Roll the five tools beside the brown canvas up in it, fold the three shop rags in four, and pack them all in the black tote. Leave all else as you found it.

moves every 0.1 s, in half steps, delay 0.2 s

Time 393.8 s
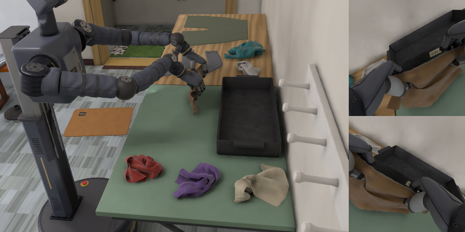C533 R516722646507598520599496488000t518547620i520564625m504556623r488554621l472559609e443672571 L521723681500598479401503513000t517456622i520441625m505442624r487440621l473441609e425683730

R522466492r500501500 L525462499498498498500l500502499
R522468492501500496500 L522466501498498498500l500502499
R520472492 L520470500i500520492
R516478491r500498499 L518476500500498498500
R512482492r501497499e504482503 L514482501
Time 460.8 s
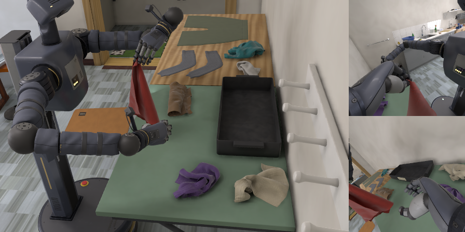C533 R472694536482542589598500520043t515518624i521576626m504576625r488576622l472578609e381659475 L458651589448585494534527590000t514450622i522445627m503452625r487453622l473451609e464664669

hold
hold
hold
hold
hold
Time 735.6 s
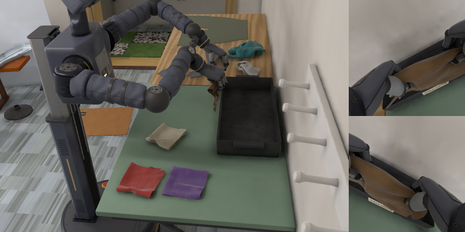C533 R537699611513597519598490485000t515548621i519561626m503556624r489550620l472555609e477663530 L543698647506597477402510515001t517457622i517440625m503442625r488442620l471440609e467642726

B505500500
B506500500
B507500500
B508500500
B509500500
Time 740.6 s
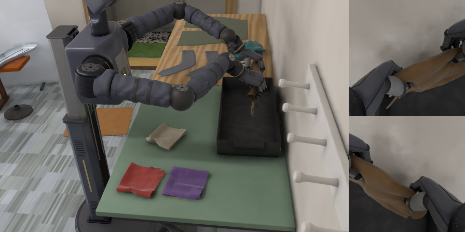C533 R579704604517597518598486485000t515548621i519562626m503556624r489550620l472555609e498664533 L585704640511597477402515515001t517457622i517440625m503442625r488442620l471441609e499644711

R532516494 L532514494
R531518496498502498500 L534516495
R531522496499500496500 L533518497500500498500
R529524496 L531520496501500496500
R526524495501500496500 L526522495501498496500e513510476
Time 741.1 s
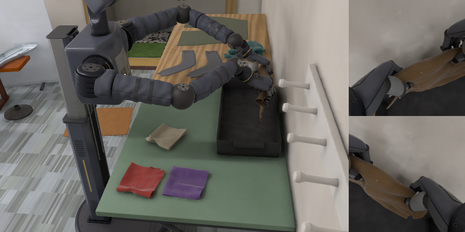C533 R589709603518597518598484485000t515548621i519562626m503556624r489550620l472555609e499666539 L594709638513596477402516514001t517457622i517440625m503442625r488442620l471442609e504647704

R517526495 L519524496e513510478
R511528496498502498500 L513526497498498498500
R506530499 L508530500
R504534501500500500500 L504530501500498500500
R498534500501500504500 L500532502501498504500
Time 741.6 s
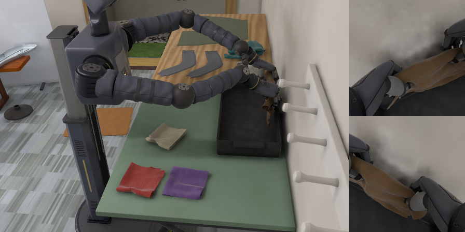C533 R595717602520596518597482485000t515548621i519562626m503556624r489550620l472555609e498670545 L601717637515596477403518515001t517457622i517440625m503442625r488442620l471442609e508652698

R492532500501500504500 L494530501501500504500
R484528501501500506500 L485526501503500507500
R475528503501500506500e498508491 L475524503502498509500
R471524502501500506500 L471522504502498509500
R471524504502500509500 L471524504502498509500
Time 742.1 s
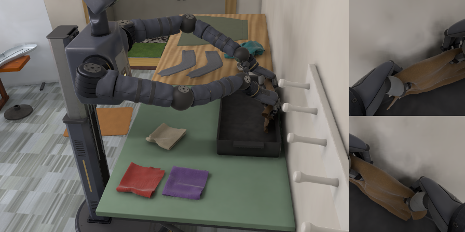C533 R595727602517597519598486485000t515548621i519562626m503556624r489550620l472555609e497674548 L600727638511597477402515515001t517457622i517440625m503442625r488442620l471442609e509656696

R472526504501500513500 L474524505502498511500
R475526503501500513500 L477524503501500513500e503500496
R475526503501500513500 L477522503501500513500e503498496
R475526503501500513500 L477522503501498513500
R477524503501500513500 L477522503501498513500
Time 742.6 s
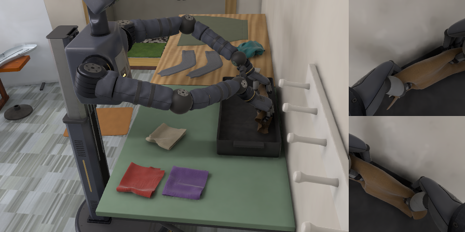C533 R587735603508598520599495485000t515548621i519561626m503556624r489550620l472555609e496677546 L593735639502598479401505515001t517457622i517440625m503442625r488442620l471442609e508658697

R479520502501500513500 L481520502503500513500
R484516501502500511500 L485514501502500511500
R487512501500500508500 L489510502502498509500
L491510502
R498506502500500502500t503522488i501479492m501493497r499500500 Lt503470483m501510496
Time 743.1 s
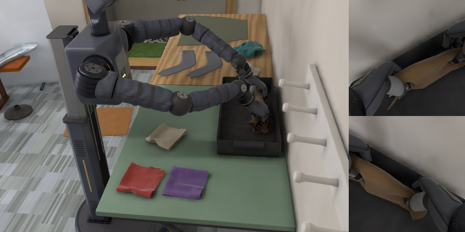C533 R582741604496598522599507485000t515548621i519562626m503556624r489550620l472555609e496679548 L587741639490598480401493515001t517457622i517440625m503442624r488442620l471442609e508660696

Rt503517492i502482494m501495498r499501501 Lt502474487i503517493m501509497r500501500l502501500
Rt502512495i502485495m501496499 Lt501479490i503514495m501507498
Rt501513494m501496498 Lt500484493i502511496m501505499r500500501
Rt501514494i498484495r500499500l500499500 Lt498489496i500508497m500504499l501501500
Rt500509496i498487496m501497498r501500500 L498508500500500502500t498495498i500505498m500502500
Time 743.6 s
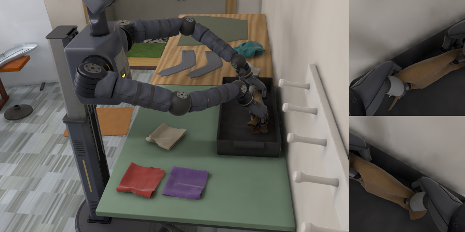C533 R581742603495597522599508485000t517547621i522561626m503556625r488551621l472555609e496679548 L587741640490598481401492514002t518458623i521440625m504442624r488443620l472442609e508660696

Rt499503499i499490497m501499499r500501500 Lt497497499i500504499
Rt499499501i500493498r500501501 Lt498495498i500505498
Rt499500500m500499500r500501501 Lt498492498
Rt500503499i500493498 Lt499491497i499506498r500501500
Rt500505498i499493498 Lt499490496i499507498m500503499l501502499
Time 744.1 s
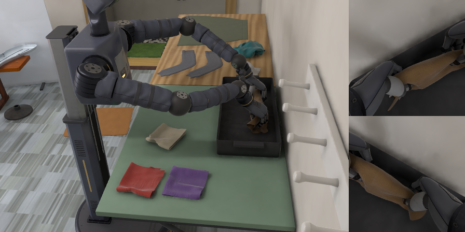C533 R581742604495597522599509485000t516545622i521560626m504557625r488551621l472554609e496679548 L587741640489597480401492514005t517460624i521440625m504441625r488442621l471442610e508660696

Rt500506498i499492498m500498499 Lt499489496m500504499
R500500500t500508497 L500496500500498500500t499488496i500508498r500501500
Rt501509497i500491497r500499499 Lt500486495r500502499
Rt501510496m500497499 Li500509497m500504499
Rt501511496i499490497 Lt500484494m500504499
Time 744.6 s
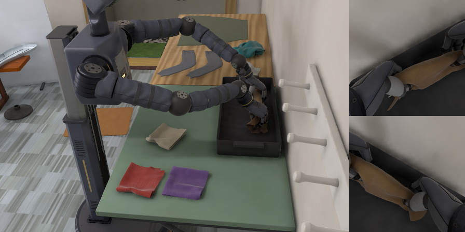C533 R581742604495597522599509485000t515544623i521559626m504556625r488552622l472554609e496679548 L587741640489597480401492514004t517460624i521440625m504442625r487443621l471442609e508660696

Rt501512495i499489496 Lt500483493i499510496m500505498
R500498500t501513495 L500496500t500482493
Rt502514494i499488496m501496498 L500496500500498500500t500481492i500511496m501505498
Rt501511495i499490496m501497498 Lt501480492
Rt501510496i500490497m501497499 Lt501479491i500512496m501506498
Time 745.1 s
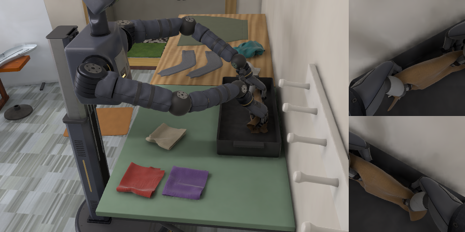C533 R581742604495597522599509485000t516544623i521559626m503556625r488551621l472554609e496679548 L587741640489597480401492514004t517460624i520441625m503442625r487444621l471442609e508659696

R498500500t501507497i500492497m500498499r500501500 Lt501478490
R498502502t500504499i500493498r500502501l500501500 L498502500500502500500t501479491
Rt499497501i499496499m500501500r499505501l500504500 L498510500502504500500
R498502502t499492501i500499499m500502500r499507501l500506500 L498510500t500484493i499510496m500504498l501501500
Rt499491501i500500499m500503500r500507500l500506500 Lt498496498i499504498m500500499r500498500l501497500
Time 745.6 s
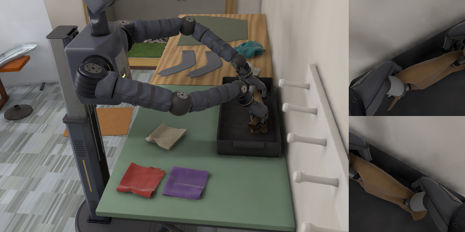C533 R581742604495597522599509485000t516544623i521559626m504556625r488552621l472554609e496679548 L587741640489597480401492514003t517460624i521441625m504442625r487444621l471442609e508660696

Rt500490501i500502500m500504501r500505500l500505500 L498508502500500502500t498506501i500499500m500498501r500496501l501496500
R500500500t500494500i500503500r500504500l500504500 Lt498508501i500498500m500496501r500495501l501495500
R500498500t500496500i500504500m500504500r500504500l500504500 L498504502t498509501i500496500m500495501r500495500l501495500
R500496500500500498500 Lt499506500m500497500r500497500
Rt500497500i499504500m500504500r500504500l500504500 Lt499506499i500496500m500496500r500496500l501495499
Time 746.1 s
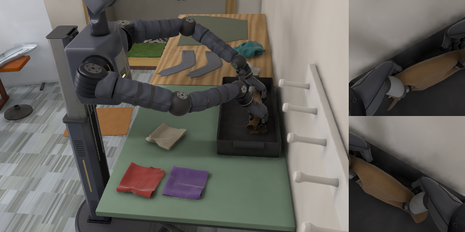C533 R581742604495597522599509485014t515532624i521561625m504560626r487561622l472563609e496680548 L587742640488597481402491515012t516466625i521439625m504440625r487440622l472437609e508660696

Rt501497500i499504500m500504500r500504500l500504500 Lt499504499r500497500
Rt501495500i500505500m500504500r500504500l500504500 Lt500503500i500497500m500496500r500496500l500496500
Ri500502500m500503500r500503500l500503500 Li500496500m500496500r500495500l500497500
Rt500497500i500502500m500504500r500504500l500504500 Lt501502500i500496500m500496500l500497500
Rt500497500i500502500r500504500l500504500 L498498500t501502500i500496500m500497500r500496500l500497500
